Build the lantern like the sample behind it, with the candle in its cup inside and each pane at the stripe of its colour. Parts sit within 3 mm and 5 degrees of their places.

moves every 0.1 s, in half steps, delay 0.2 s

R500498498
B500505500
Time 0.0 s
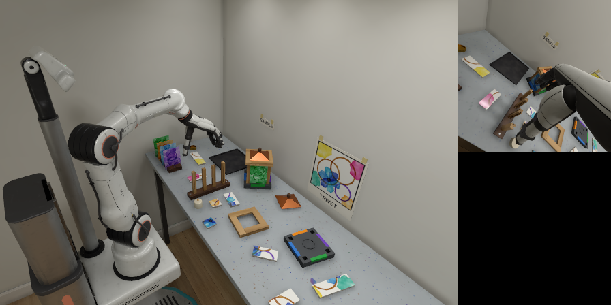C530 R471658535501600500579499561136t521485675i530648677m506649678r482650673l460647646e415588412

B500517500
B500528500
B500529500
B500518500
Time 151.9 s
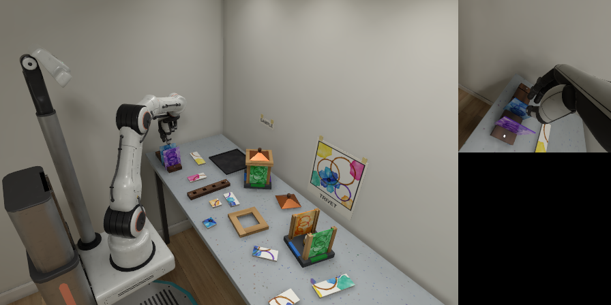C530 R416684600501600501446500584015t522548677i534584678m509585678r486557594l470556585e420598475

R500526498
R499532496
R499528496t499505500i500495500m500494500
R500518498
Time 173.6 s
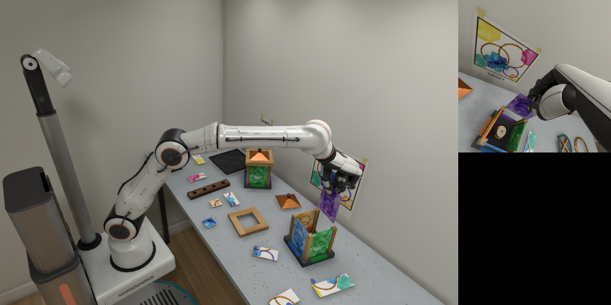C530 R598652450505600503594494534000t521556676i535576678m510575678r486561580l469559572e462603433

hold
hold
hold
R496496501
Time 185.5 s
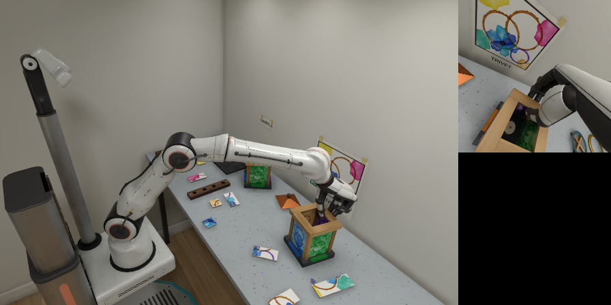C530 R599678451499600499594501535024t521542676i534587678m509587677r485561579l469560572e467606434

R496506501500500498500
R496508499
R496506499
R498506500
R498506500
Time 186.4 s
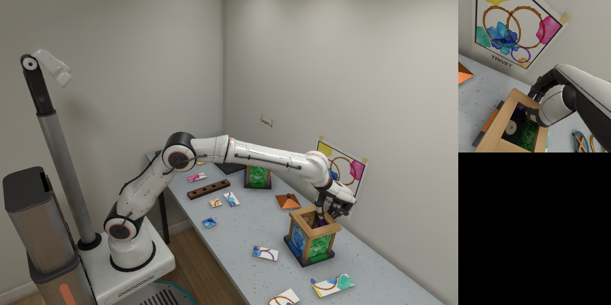C530 R599682451500600499594500535024t521542676i534587678m509587677r485561579l469560572e467606434

hold
hold
R498496500
hold
R498496500
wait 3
Rt501510498i499496499m500496499
Rt500499500i500499500m500499500
Ri500501500m500501500
Rt500499500i500502500m500502500
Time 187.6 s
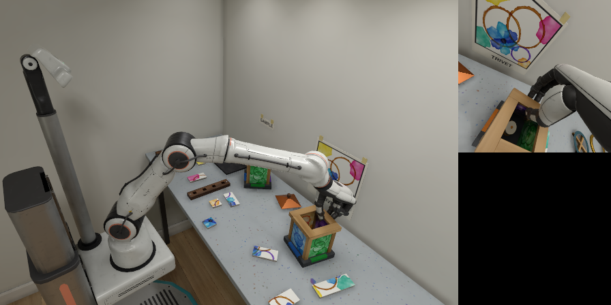C530 R599682451500600499594500535025t521542676i534587678m509588678r485561579l469560572e466606434

Rt500499500i500503500m500503500
Rt500498500
hold
Rt500500499i500503500m500503500r500499502l500499502
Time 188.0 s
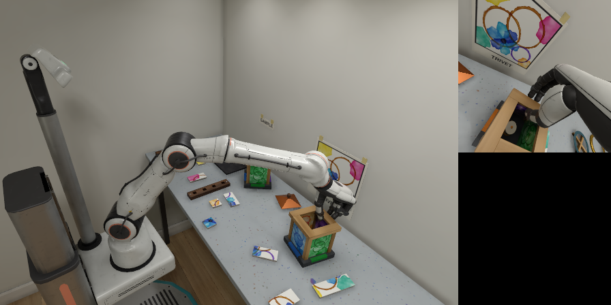C530 R599682451500600499594500535029t521539676i534590678m509590678r485561579l469560572e466606434

R498486500t500497500i500507500m500507500r500500505l501497507
R498464500t500495500i500509500m500509500r500498505l500498505
R495444505498502498500t500501501i499498500m500498500r500497512l501497510
R491430519t501509499i499492499m499492499r500497508l501499506
R482444544500504500500t500506500i500495500m500495500r500499507l501499505
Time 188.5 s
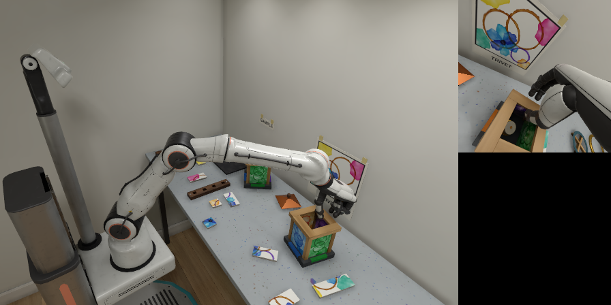C530 R599678451500600499594500535040t521536676i534597678m509597678r486560584l469557577e466606434

R475476573500506500500t500506499i500499499m500499499r500500501l501500501
R468512590500506500500t501510498i499497499m500497499r500500497l501500497
R465530595500506500500t500499500i500499500m500499500r500500501l501500500
R465542593500506500500t500502499i500498500m500497499r500500499l501500499
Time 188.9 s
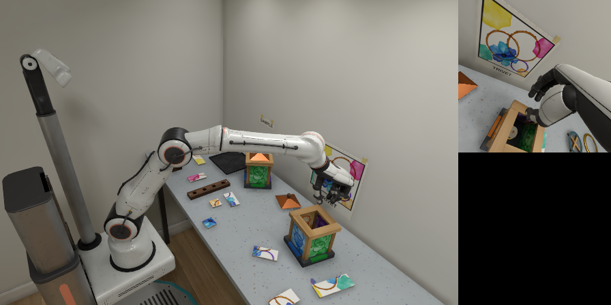C530 R596668460501600499595500532028t521542676i534592678m509592677r486557593l469556584e462603438

R465548593500506500500t499493502i501503501m500503501r500500503l500500502
R465552593500506500500
R468552590500506500500
R468554592502506500500
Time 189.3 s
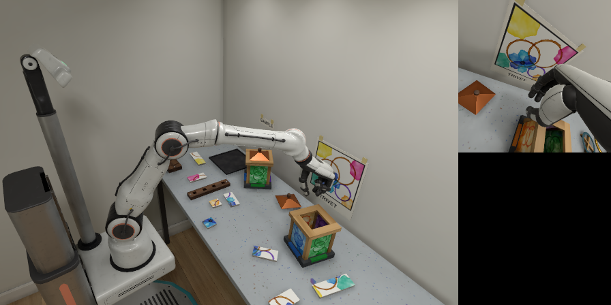C530 R589677481501600499596500527023t522545675i533590677m509590677r486557592l470556583e458601445

R468554590502508498500
R469554586500508498500
R469554584500506500500
R476548567502504500500
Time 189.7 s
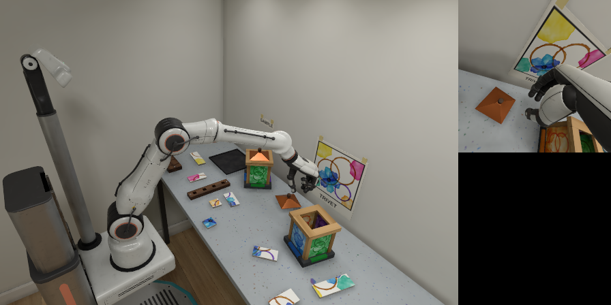C530 R582689501501600499598499522030t521541677i534592678m509592678r486557594l469556584e457602452

R483542542502504500500
R491526519
R497510506
hold
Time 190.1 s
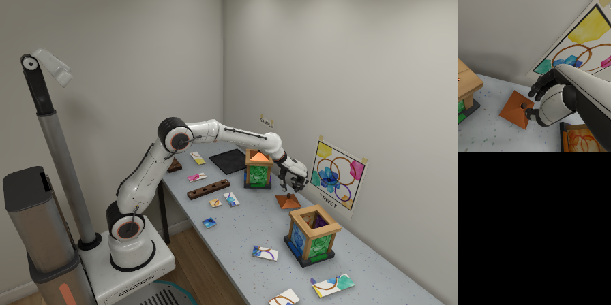C530 R577700516501600499598500518030t521541677i534592678m509592678r486557594l469556584e458604459

hold
hold
hold
hold
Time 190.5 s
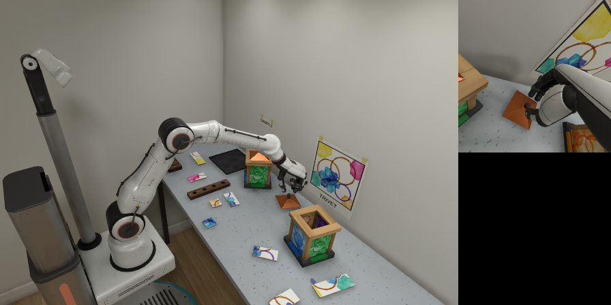C530 R577702517501600500598499518030t521541677i534592678m509592678r486557594l469556584e459605459

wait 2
R500518498t500507500i500496500m500495500
R500538498
R498542498t500506500i500495500m500495500
R498528498t500505500i500495500m500495500
R498514498t500505500i500495500m500495500
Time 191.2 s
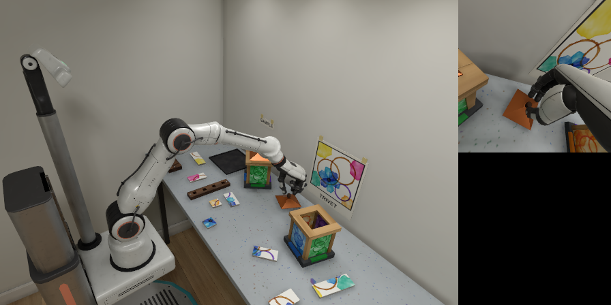C530 R577706517500600500598500518022t521546677i534589678m509589678r486557594l469556584e460606460

Rt500505500i500495500m500495500
Rt500501500i500495500m500495500
Ri500498500m500499500
R498498500t500506498i499498499m500498499r500500499
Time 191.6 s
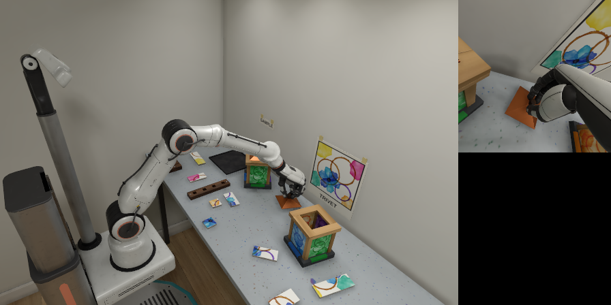C530 R577711517500600500598500518011t521551677i534584678m509583678r486557594l469556584e461607460

Rt501513496i499497498m500497498r500500496l501501497
Rt501516495i498495498m500495497l501501496
Rr500500496
Ri499494498m499494497r500500496l501501497
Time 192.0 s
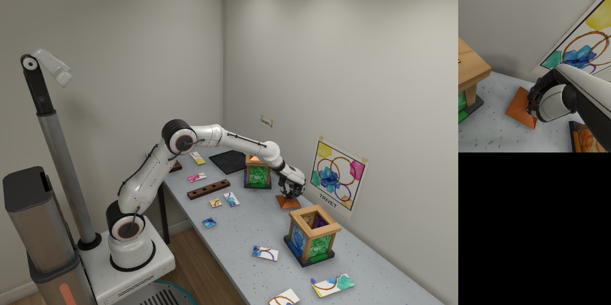C530 R577711517500600500598500518009t521552677i534582678m509582678r486557593l469556583e461607460

Ri499493498r500500496l501501497
R498494500r500501496l501501497
R498474500r500501496l500501497
R498450498
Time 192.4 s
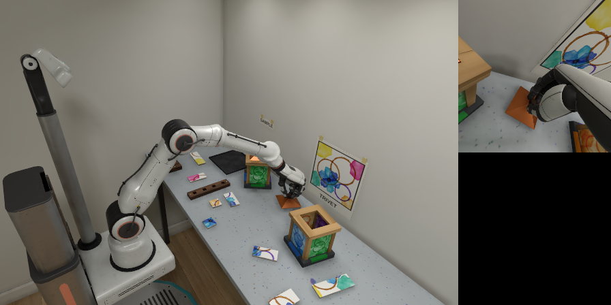C530 R577711517501600500598499518007t521554676i534583678m509582677r486557587l470557579e461607460

R501422494500498498500t501512496r500501496l500501497
R500406488500494500500
R500396476500494500500r499501497l500501497
R503398460500494500500
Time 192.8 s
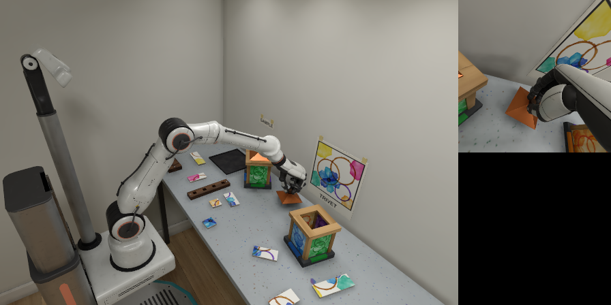C530 R577701516501600500598499518007t521554676i534583678m508582677r486558583l469559575e458604459

R506408440500494500500r499502498
R507420426500492500500
R507436412500492500500
R509450404500494500500
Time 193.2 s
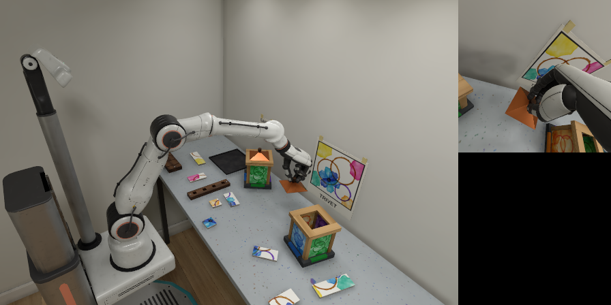C530 R578680508502600500597498523007t521554676i534583678m508582677r486559580l469560572e453599453

R510464398500494500500
R510472394500494498500
R510478394500494498500
R510482396500494500500
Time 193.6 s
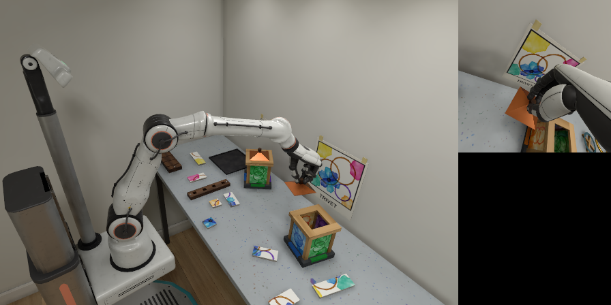C530 R580668487503600500596497528007t521554676i534583678m508582677r485560580l469560572e449596445

R511484392500494500500
R508488394500494500500
R507500402500494500500
R507512414498494500500
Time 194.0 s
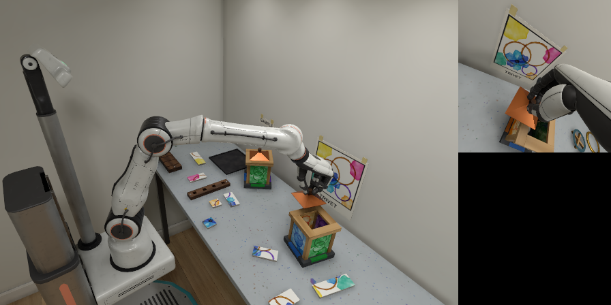C530 R583664464504600501594496533007t521554676i534583678m508582677r485560580l469560572e448595437

R504520444498496498500
R500522476
R499514494
R498504500
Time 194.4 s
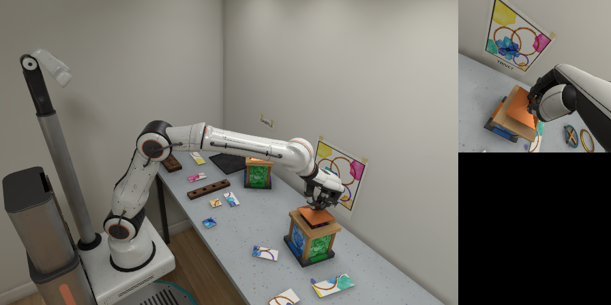C530 R585667446504600501593496537007t521554676i534583678m508582677r485560580l469560572e450596432

R498498502500500500500
hold
hold
hold
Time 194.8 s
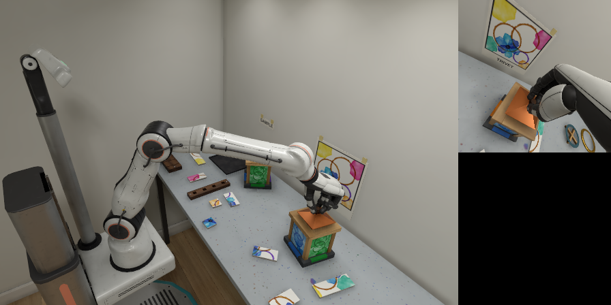C530 R585669445504600501593496537007t521554676i534583678m508582677r485560580l469560572e450596432

hold
R496496501
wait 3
R496500499502502500500i498492497m500495498r500501499
R496504499504502501500
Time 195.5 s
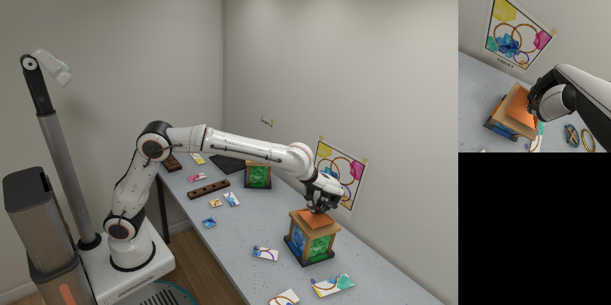C530 R585669445504600501593496537007t521554676i534583678m508582677r485560580l469560572e450596432

R496508499
R498510500
R498510500
R498506500
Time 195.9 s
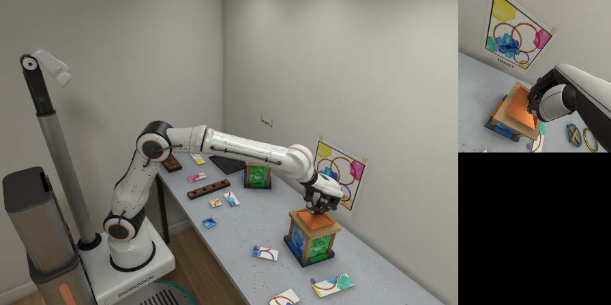C530 R584671445504600503593495536007t521554676i533582678m508581677r486561579l469560572e450596432

R496502499
hold
hold
hold
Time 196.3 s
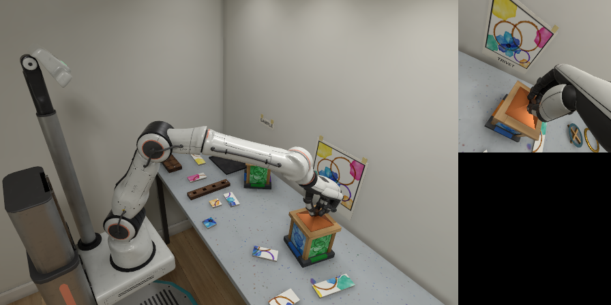C530 R584672445504600503593496536007t521554676i533582678m508581677r486561579l469560572e451596432

Rt500506498i499496499m500497499
Rt500501500i500499500m500499500
Rt500499500i500501500m500501500
Rt500499500i500502500m500502500
Rt500498500i500502500m500503500
Rt500498500i500502500
Rm500502500
Rt500498500r500499502l500499502
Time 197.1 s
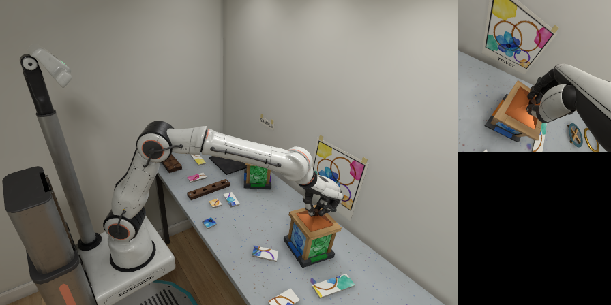C530 R584672445504600503593495536012t521551676i534585678m508584678r486561579l469560572e450596432

R498488500t500494500i500504500m500504500r500498506l501498505
R498470500t500491500i500506500m500506500r500498505l502496506
R494446499r500498508l500499505
R488426498r500500505l500500505
R470420497500500502500t501496500i500503500m501504500r500500505l500500504
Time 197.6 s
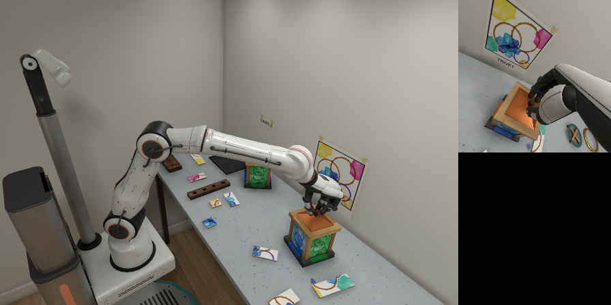C530 R584670445504600503593495536023t521545676i534589678m508589678r486559584l469557577e450596432

R442434494497500504500t501492500i500508500m501509500r500500503
R426446493497500506500t500487500i500513500m500513500r500500503l501500502
R426458493497500506500t500488500i500512500m500512500r500500502l501500502
R442470494t500492500r500499502
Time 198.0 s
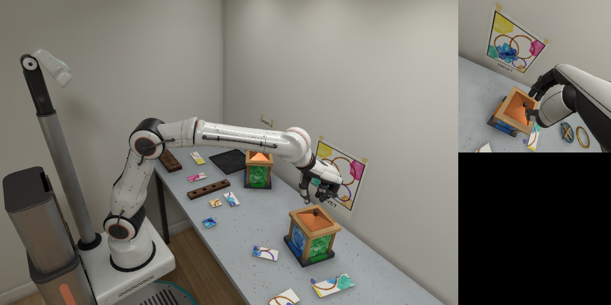C530 R578655444503600502593496536036t521538676i534595678m509595678r486558591l469556582e443593432

R464482496497500504500l500499501
R480492499r500499501l500499501
R492498501
hold
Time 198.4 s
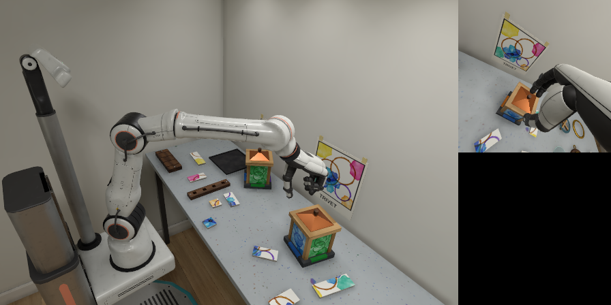C530 R566647443501600500593499536059t521526676i534607678m509607678r486557593l470556584e433590433

Rl501500500
hold
hold
hold
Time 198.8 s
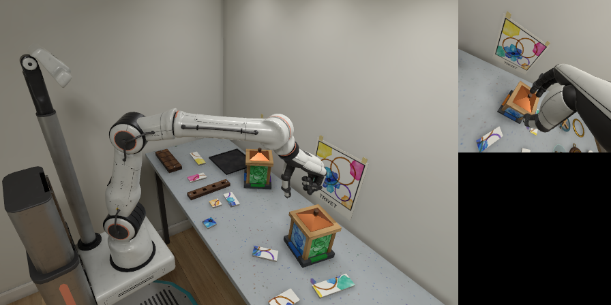C530 R565647443500600500593500536060t521526676i534607678m509607678r486557594l469555584e432590433

hold
hold
hold
hold
